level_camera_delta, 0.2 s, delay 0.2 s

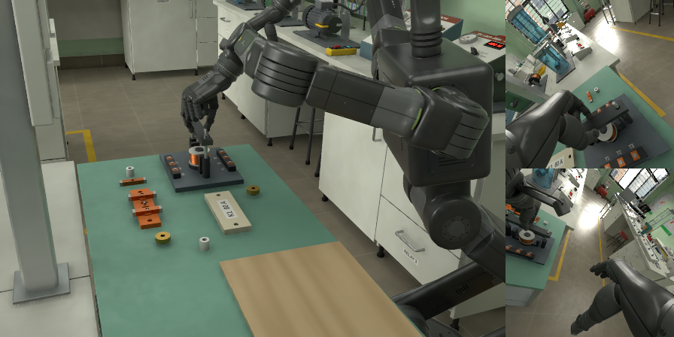R 20 338 1426, 0 100 0, -100 0 0, 96, tips 15 -12 123, 21 106 124, 4 106 125, -13 107 122, -28 104 102. L -117 442 1175, -3 100 1, 94 2 34, 11, tips 14 -29 124, 15 -64 125, 6 -45 63, -10 -42 56, -22 -42 51. Base. Camera 556, 1 42 91, 100 -2 0

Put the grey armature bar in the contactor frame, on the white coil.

R500500500 L501534500500500500489t503480493i503520493m500500500r500500500l500500500 B500500500
